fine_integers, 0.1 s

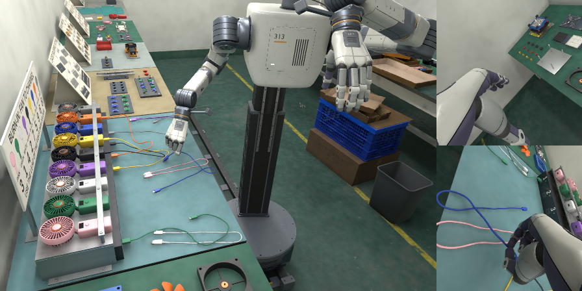R 184 -400 43, -2 -14 -99, 99 -15 0, 0, tips 17 42 107, 19 56 108, 7 44 66, -10 42 59, -22 41 53. L 607 -15 498, 0 0 -100, -100 0 0, 96, tips 15 12 123, 21 -106 124, 4 -106 125, -13 -107 122, -28 -104 102. Base. Camera 1285 -321 791, -84 6 -54, 4 100 5
18406,-39988,4250,23023,19890,-1670,0,1709,4237,10657,1866,5559,10757,671,4366,6627,-1014,4151,5882,-2195,4053,5341,60687,-1550,49769,22220,-22199,-9,9600,1511,1199,12309,2106,-10568,12422,400,-10623,12529,-1251,-10687,12155,-2813,-10440,10220,0,0,0

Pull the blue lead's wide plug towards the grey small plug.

18791,-39295,5449,22967,19997,-1564,0,1811,4534,10506,1880,5360,10687,669,4372,6648,-1024,4158,5884,-2168,4049,5349,60693,-1550,49740,22219,-22198,-7,9600,1511,1198,12309,2106,-10568,12422,400,-10623,12529,-1251,-10687,12156,-2813,-10440,10220,-3,0,3
